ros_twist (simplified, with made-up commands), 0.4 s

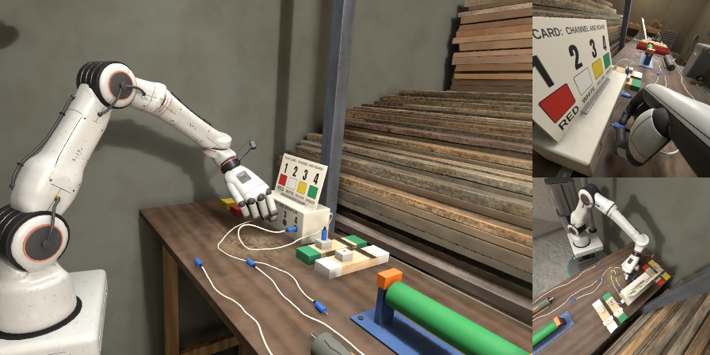R 659 236 33, 40 7 -91, 18 -98 0, 0, tips 24 52 155, 26 79 157, 9 64 89, -14 61 80, -31 59 72. Base. Camera 266 -809 443, 33 91 -24, 94 -33 5

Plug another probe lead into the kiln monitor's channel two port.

twist: {linear: {x: 0.011, y: 0.004, z: -0.002}, angular: {x: 0.00, y: 0.00, z: 0.00}}
gripper: {position: 0.000}
thumb: {thumb_x: 0.000, thumb_y: 0.000, thumb_z: 0.000}
index: {index_x: 0.000, index_y: 0.000, index_z: 0.000}
middle: {middle_x: 0.000, middle_y: 0.000, middle_z: 0.000}
ring: {ring_x: 0.000, ring_y: 0.000, ring_z: 0.000}
little: {little_x: 0.000, little_y: 0.000, little_z: 0.000}
cmd_vel: {linear: {x: 0.000, y: 0.000}, angular: {z: 0.000}}
